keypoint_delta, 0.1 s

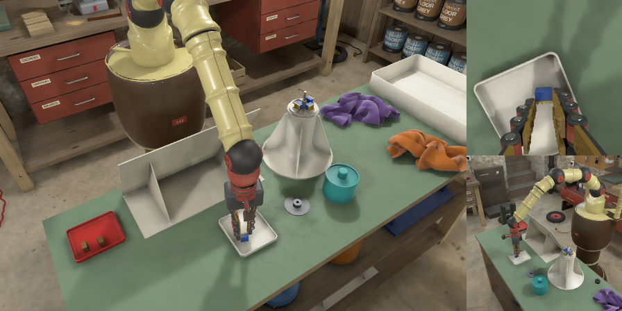R 12 818 572, 0 100 0, -99 0 -17, 21. Camera 1637, -1 68 73, 100 2 0

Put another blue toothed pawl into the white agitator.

R502478499480500496520500503
